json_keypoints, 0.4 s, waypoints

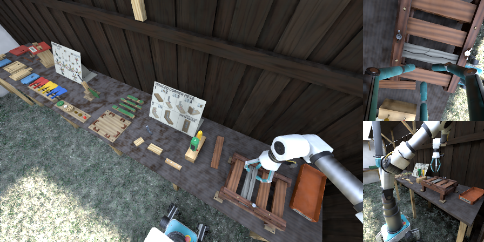R 523 -184 238, 0 0 -100, -96 28 0, 42, tips 0 -28 199, 23 14 199, -23 14 200. Base. Camera 158 28 989, 49 29 -82, 50 -87 -1
{"arm": {"points": [522.8, -183.3, 358.3, 552.2, -192.2, 238.3, 493.1, -175.2, 238.3], "thumb": [0.0, -27.5, 199.5], "index": [23.2, 13.8, 199.5], "middle": [-23.3, 13.8, 199.5]}, "base": [0.0, 0.0, 0.000]}

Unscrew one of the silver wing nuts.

{"arm": {"points": [553.8, -168.2, 350.0, 577.7, -192.3, 230.8, 533.7, -148.7, 229.3], "thumb": [0.0, -27.7, 199.5], "index": [23.4, 14.0, 199.6], "middle": [-23.4, 13.9, 199.6]}, "base": [0.2, 0.1, 0.000]}
